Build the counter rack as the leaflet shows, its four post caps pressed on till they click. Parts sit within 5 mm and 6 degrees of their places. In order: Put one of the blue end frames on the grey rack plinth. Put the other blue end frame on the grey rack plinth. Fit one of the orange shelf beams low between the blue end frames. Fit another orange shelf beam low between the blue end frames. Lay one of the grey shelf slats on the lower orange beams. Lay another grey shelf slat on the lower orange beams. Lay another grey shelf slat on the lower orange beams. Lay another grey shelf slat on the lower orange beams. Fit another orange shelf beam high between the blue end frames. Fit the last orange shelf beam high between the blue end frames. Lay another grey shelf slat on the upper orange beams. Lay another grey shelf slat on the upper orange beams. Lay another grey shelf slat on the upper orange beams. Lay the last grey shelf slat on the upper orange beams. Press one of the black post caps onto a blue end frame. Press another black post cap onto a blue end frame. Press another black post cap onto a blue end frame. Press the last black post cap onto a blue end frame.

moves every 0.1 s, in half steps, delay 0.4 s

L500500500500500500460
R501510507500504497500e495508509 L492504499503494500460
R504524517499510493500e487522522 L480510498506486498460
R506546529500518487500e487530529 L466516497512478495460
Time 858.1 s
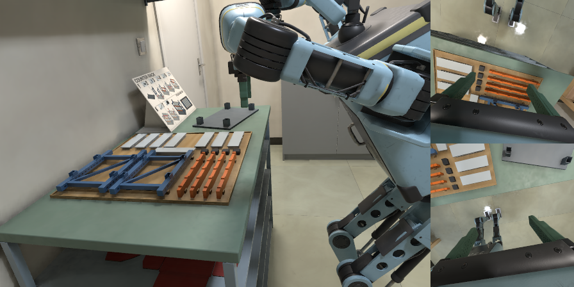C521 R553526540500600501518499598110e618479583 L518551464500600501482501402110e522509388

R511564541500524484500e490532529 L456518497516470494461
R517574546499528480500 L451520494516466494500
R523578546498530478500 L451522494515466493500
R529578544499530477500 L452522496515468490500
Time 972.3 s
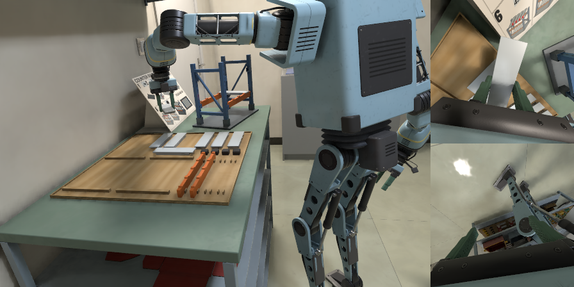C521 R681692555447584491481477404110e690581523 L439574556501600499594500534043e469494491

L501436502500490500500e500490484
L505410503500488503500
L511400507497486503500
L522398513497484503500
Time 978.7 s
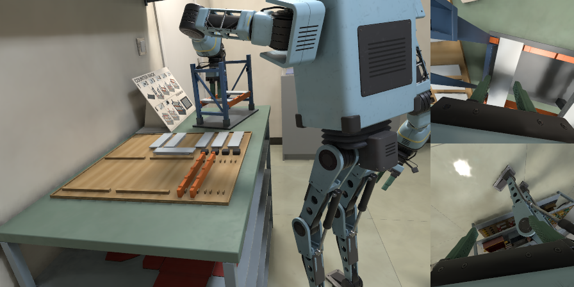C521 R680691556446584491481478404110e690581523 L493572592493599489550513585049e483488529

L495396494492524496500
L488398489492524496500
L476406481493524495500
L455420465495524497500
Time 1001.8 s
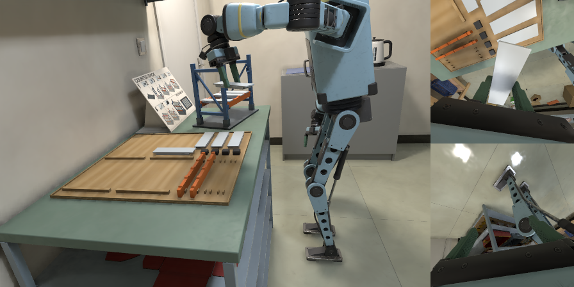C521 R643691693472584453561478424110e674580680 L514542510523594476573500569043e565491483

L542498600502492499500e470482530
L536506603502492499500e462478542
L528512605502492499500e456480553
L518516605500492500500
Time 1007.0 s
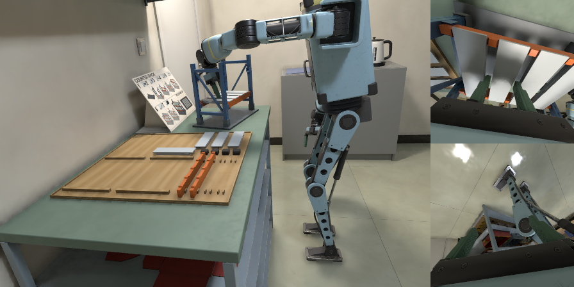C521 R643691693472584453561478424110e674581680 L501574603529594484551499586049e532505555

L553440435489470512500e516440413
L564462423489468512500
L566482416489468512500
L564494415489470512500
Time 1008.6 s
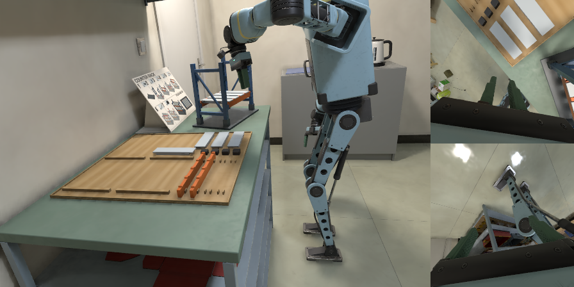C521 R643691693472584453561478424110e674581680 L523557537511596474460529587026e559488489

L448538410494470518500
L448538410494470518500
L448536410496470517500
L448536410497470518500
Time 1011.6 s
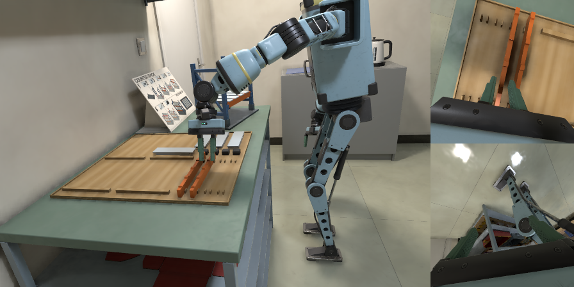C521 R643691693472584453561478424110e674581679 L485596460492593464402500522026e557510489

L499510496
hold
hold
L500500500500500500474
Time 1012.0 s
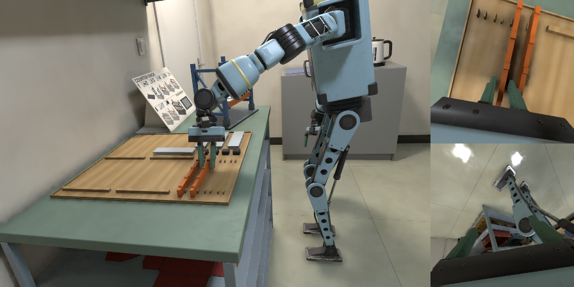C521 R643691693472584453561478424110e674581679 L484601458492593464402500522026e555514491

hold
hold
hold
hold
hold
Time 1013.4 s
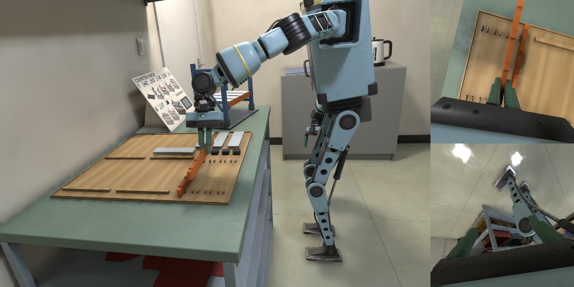C521 R643691693472584453561478424110e674581680 L484586458492593464403500522009e558507488

L490406550500504500500e503462503
L487418568500506500500
L484432581
L483448592499504498500
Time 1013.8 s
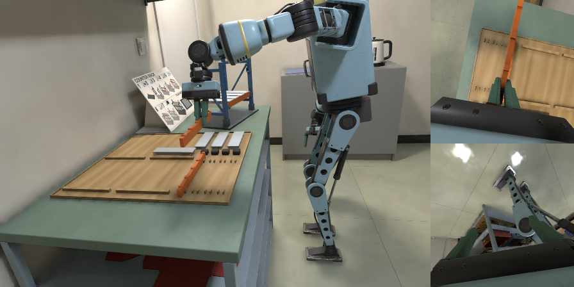C521 R643691693472584453561478424110e674581680 L483563461491593464403500526009e563499483

L480460600500504500500
L481472605500504500500
L479478606500506500500
L479482606e462480548
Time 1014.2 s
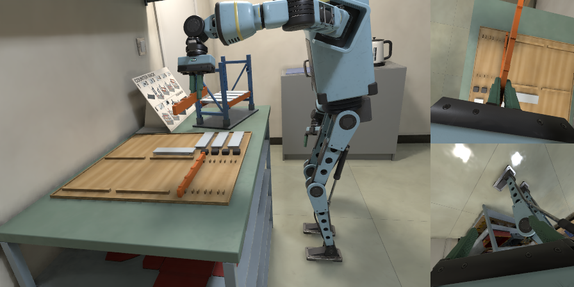C521 R643691693472584453561478424110e674581680 L480546477489593465404500529009e562492485

L481482605500504500500e463476552
L482480606500506500500
L482480606
L485482607500504500500
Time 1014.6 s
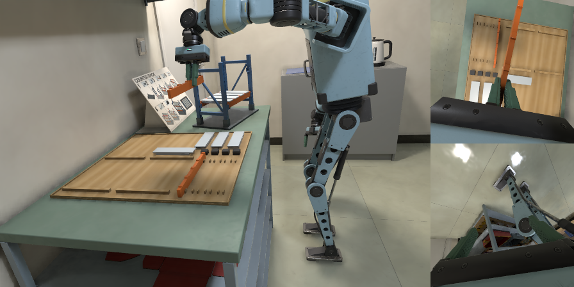C521 R643691693472584453561478424110e674581680 L475540500488593465405500533009e555488493

L490482607500506500500
L496480608
L500480607500504500500
L506480607500506500500e480482566
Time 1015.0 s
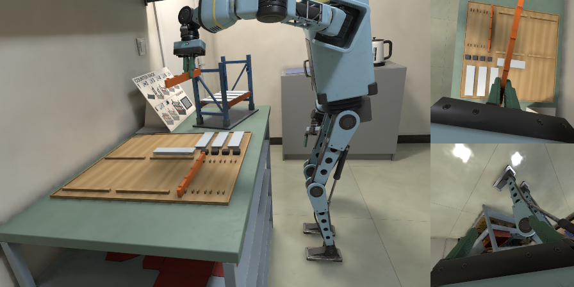C521 R643691693472584453561478424110e674581680 L471536526487593465407500536009e545483508

L510480606e484480565
L518478605500504500500
L522482604500506500500
L525478602
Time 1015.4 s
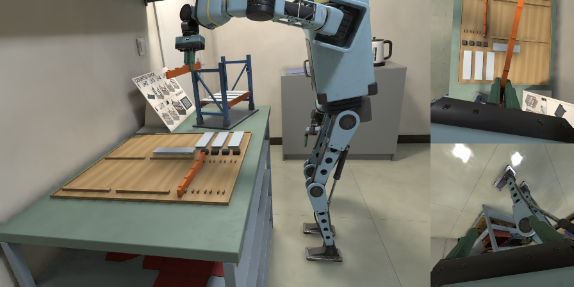C521 R643691693472584453561478424110e674581680 L470532549486593466408500539009e540480522

L531480602500504500500
L533482602500506500500
L533480602
L535480601500504500500
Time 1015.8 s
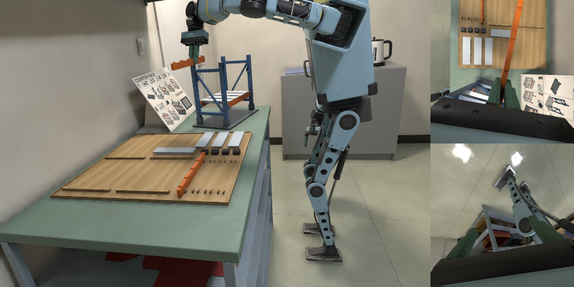C521 R643691693472584453561478424110e674581679 L475527572484593467409500542009e537476536

L535482601500506500500
L535482601500506500500
L535484601498504501500
L535492601498504501500
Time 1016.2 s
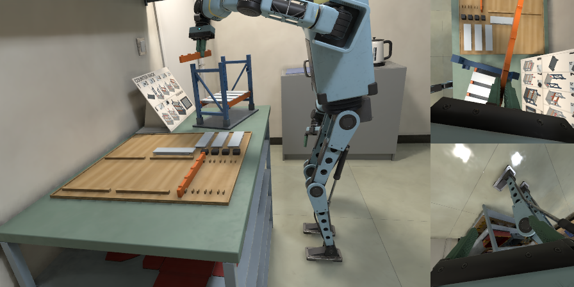C521 R643691693472584453561478424110e674581679 L482523595483593467411500545009e537474552

L533502595500504500500
L521524566500504500500
L510540531
L501532507
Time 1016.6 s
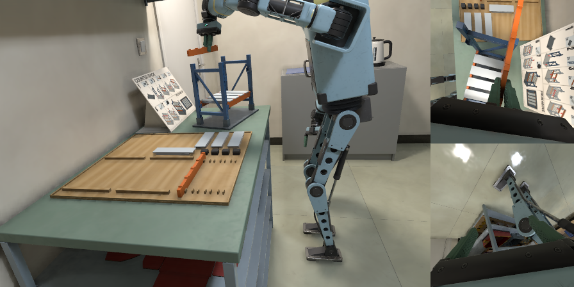C521 R643691693472584453561478424110e674581679 L488520614482593467412500548009e539474565

hold
hold
hold
hold
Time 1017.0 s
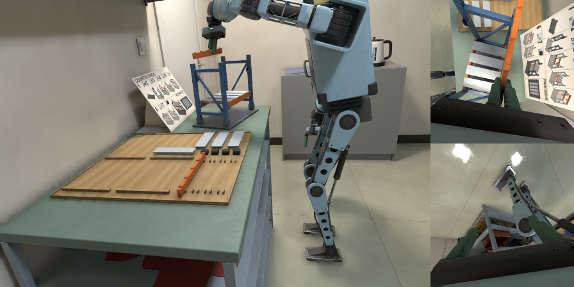C521 R643691693472584453561478424110e674581679 L492526626482593468413500550009e541478578

hold
hold
L500498497
hold
hold
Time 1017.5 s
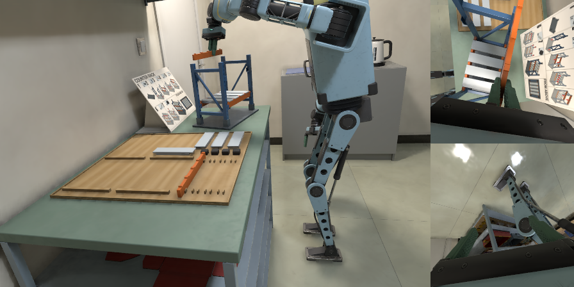C521 R643691693472584453561478424110e674581679 L492526626482593468413500550009e541478578

hold
L500506500
L502516499500502500500
L502528499
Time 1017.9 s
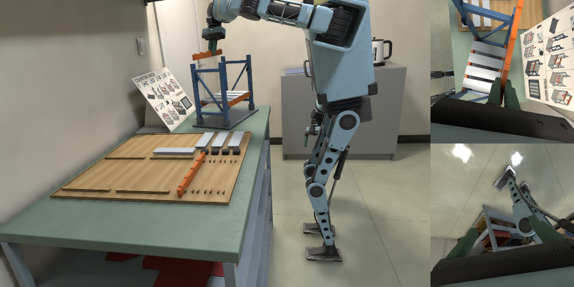C521 R643691693472584453561478424110e674581679 L492526626482593468413500550009e541478578

L500536500
L500540500
L500538500
L500538500
L500536500
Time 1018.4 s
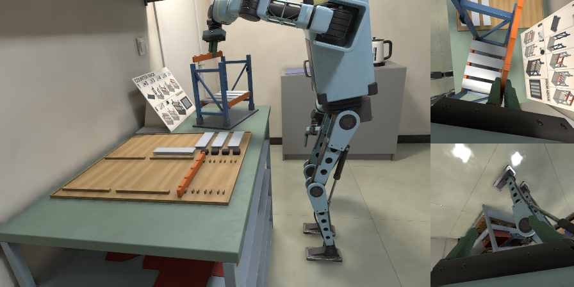C521 R643691693472584453561478424110e674581679 L492530626481593468414500551009e540480577

L500522500
hold
hold
hold
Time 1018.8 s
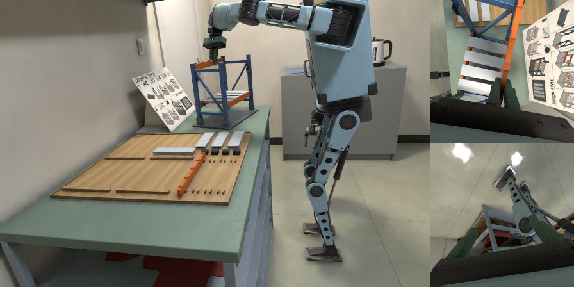C521 R643691693472584453561478424110e674581679 L492538626481593468414500551009e539483576

L500506500
L500514500
L500522500
L500524500e500508500
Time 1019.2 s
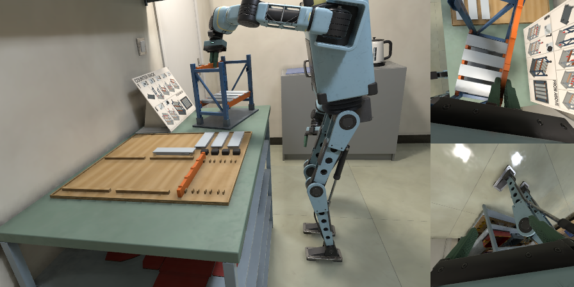C521 R643691693472584453561478424110e674581679 L492541626481593468414500551009e538485576

L500526500e502506499
L500524500503500500500
L500518500
L500504500500500500500
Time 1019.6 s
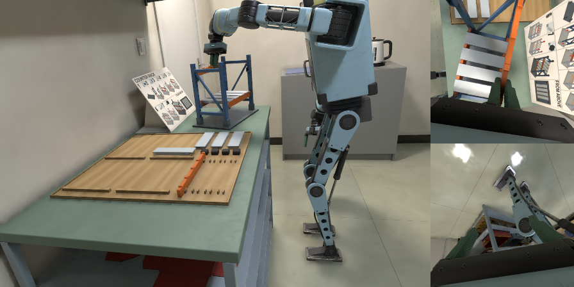C521 R643691693472584453561478424110e674581679 L492545626481593468414500551009e538486576

hold
hold
hold
hold
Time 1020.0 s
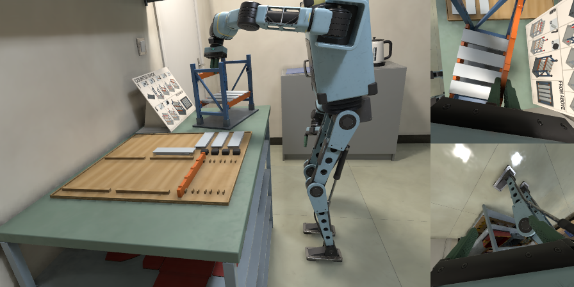C521 R643691693472584453561478424110e674581680 L492549626481593469414500551009e538488576

L500500500500500500515
hold
hold
hold
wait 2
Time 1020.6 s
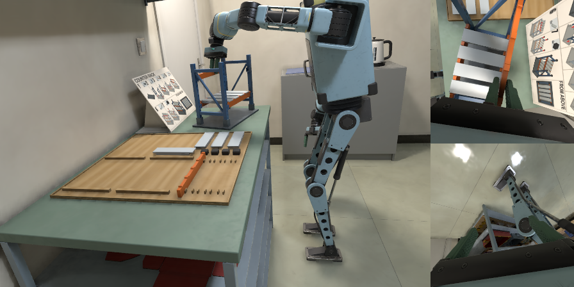C521 R643691693472584453561478424110e674581680 L492549626481593469414500551022e538488576

L500474500
L503450495
L517450473500498500500
L533468446
L545482423500496500500
L555494410500494500500
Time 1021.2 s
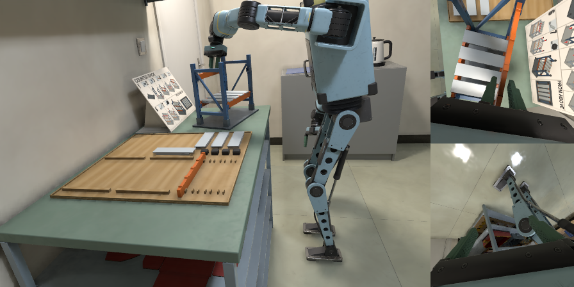C521 R643691693472584453561478424110e674581680 L492545626481593469414500551024e538487576

L561500405499494498500
L561500405499494498500
L560500403499494498500
L560502403500494497500
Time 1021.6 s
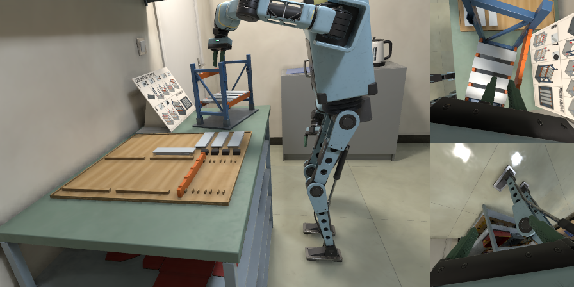C521 R643691693472584453561478424110e674581680 L502539611481593468413499548024e536478556

L556504401500494497500
L552504400499494498500e529496403
L542508397499494498500e534500404
L532514395499494498500
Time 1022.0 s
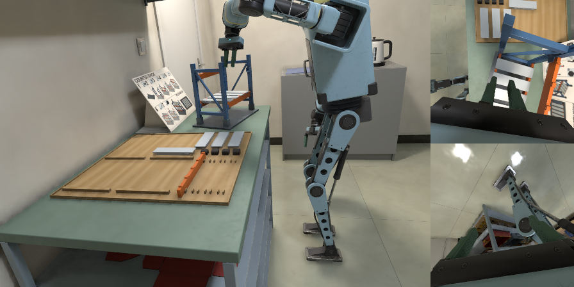C521 R643691693472584453561478424110e674581680 L513539593482593468411499546024e537475539

L518522391499494498500
L505524391499494498500
L491532396499494498500
L476536400500494500500e551536426
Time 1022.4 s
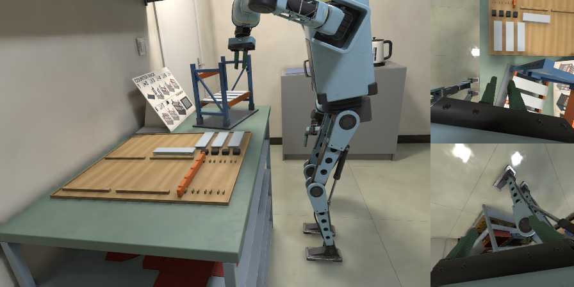C521 R643691693472584453561478424110e674581680 L524540571484593468409499542024e543475517

L465538405500494500500
L456540409498494501500
L450544412
L447544414500496500500
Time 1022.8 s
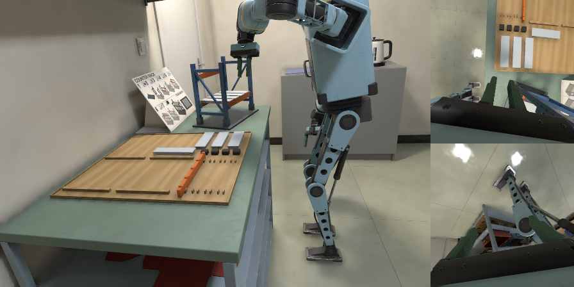C521 R643691693472584453561478424110e674581679 L523547545486593467407500538024e556484492

L447544414500494500500e522520479
L445542416498494501500
L445542416498496501500
L445544416498496501500
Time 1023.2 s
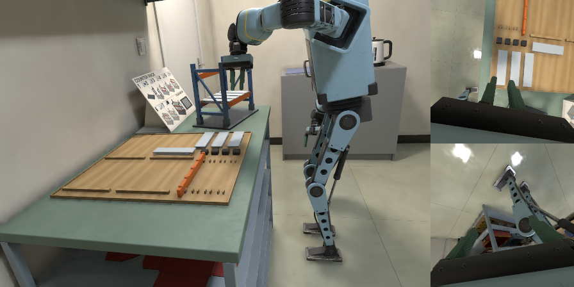C521 R643691693472584453561478424110e674581679 L513557525488593466406500534024e564492483

L444542414500494503500
L444542417500494503500
L444544417
L444544417500496500500
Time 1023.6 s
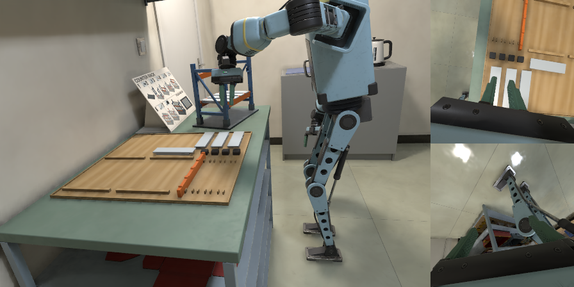C521 R643691693472584453561478424110e674581679 L502566506489593465405501530024e566496481

L444544417500494500500
L442542418500494503500
L445542421500496503500
L447540427500496503500
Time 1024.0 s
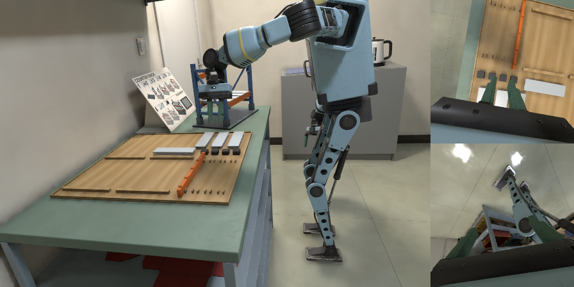C521 R643691693472584453561478424110e674581679 L490576487491593464404501526024e563499483

L460544442
L474548462
L487534482
L495514497
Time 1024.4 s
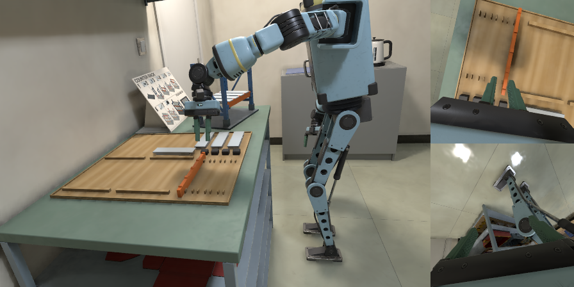C521 R643691693472584453561478424110e674581679 L481584471492593464403501523024e557504488

hold
hold
hold
hold
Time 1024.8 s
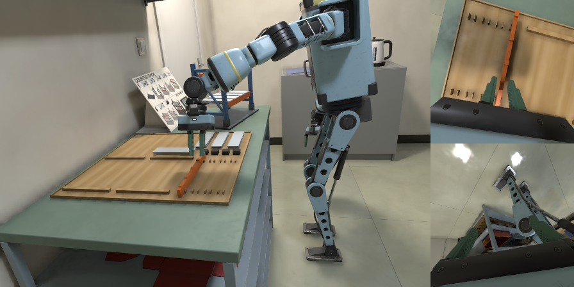C521 R643691693472584453561478424110e674581679 L476592463492593463403500522024e551512496

L498500501
L497500503
hold
hold
hold
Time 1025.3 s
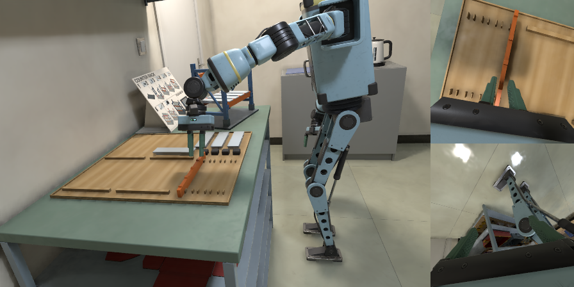C521 R643691693472584453561478424110e674581679 L476592463492593463403500522024e551512496

L500508497
L501518492500498500500
L499524490
L497526490
L497526490
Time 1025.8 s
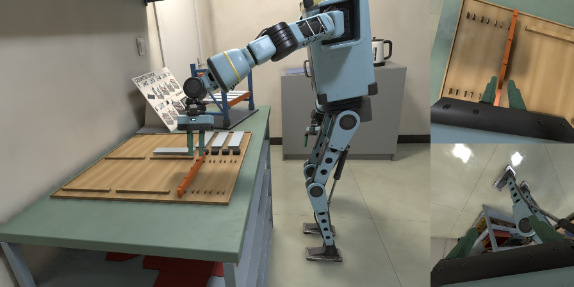C521 R643691693472584453561478424110e674581679 L476593463492593463403500522024e550512497

L497526490
L498522491
L498518494
L497510497
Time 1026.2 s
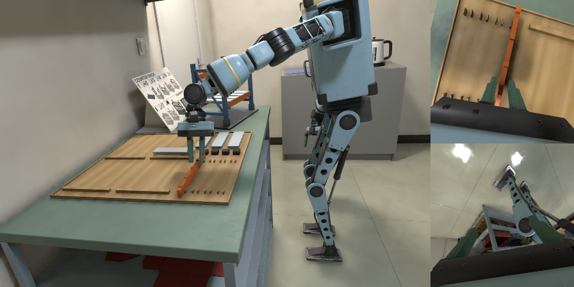C521 R643691693472584453561478424110e674581679 L476598461492593463402500521024e549516499

hold
hold
L500500500500500500476
hold
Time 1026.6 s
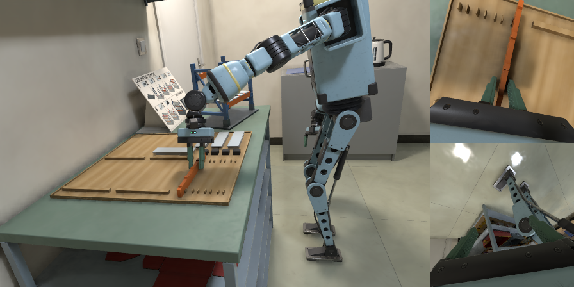C521 R643691693472584453561478424110e674581679 L475602460492593463402500521024e547522504

hold
hold
hold
hold
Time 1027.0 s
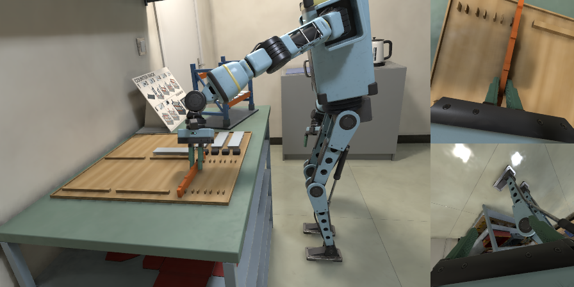C521 R643691693472584453561478424110e674581679 L475602460492593463402500521010e547522504

L500474500
L501448502
L511436509
L523442525499502498500
L536450543500504500500
L545462557500504500500
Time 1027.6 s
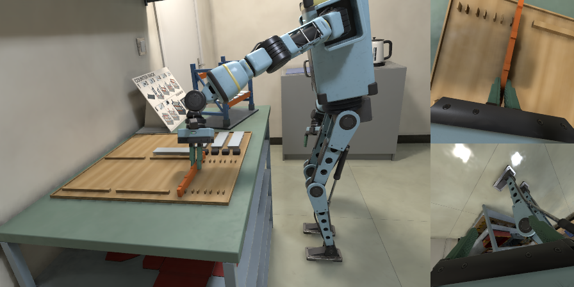C521 R643691693472584453561478424110e674581679 L475598460492593463402500522009e548517500

L554466564502504499500
L559462573502504499500e543470461
L563460578502506499500
L562460581500506497500
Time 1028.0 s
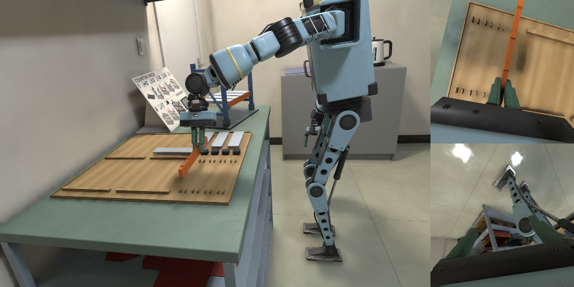C521 R643691693472584453561478424110e674581679 L481587467491592463403500523009e558506488

L564462580500504497500
L561460579500504500500
L561460579500506500500
L561458579500506497500
